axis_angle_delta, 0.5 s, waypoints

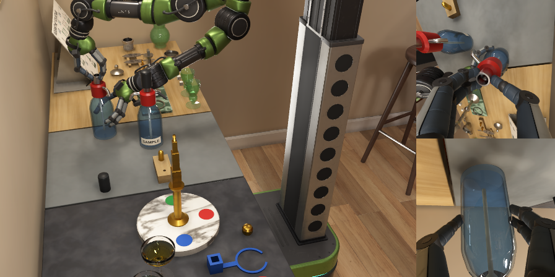R 667 -103 77, 74 32 -59, -40 92 -1, 76, tips 0 -46 145, 12 47 146, -12 46 146. L 673 -101 238, -28 10 -96, 91 -30 -29, 14, tips 0 16 143, 12 -18 146, -12 -13 145. Base. Camera 653 1363 951, -20 -80 -57, -97 24 0

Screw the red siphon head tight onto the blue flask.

right position: 0.0 0.0 0.1; rotation: 0.97 0.22 0.11 0.6; gripper: 6.1; thumb: 0.0 3.0 -0.4; index: 0.0 -2.5 -0.4; middle: 0.0 -2.4 -0.3
left position: -0.2 0.1 0.0; rotation: -0.01 0.02 1.00 15.9; gripper: 2.4; thumb: 0.0 0.6 0.1; index: 0.0 -0.6 0.0; middle: 0.0 -0.6 0.0
base: 0.0 0.0 0.0
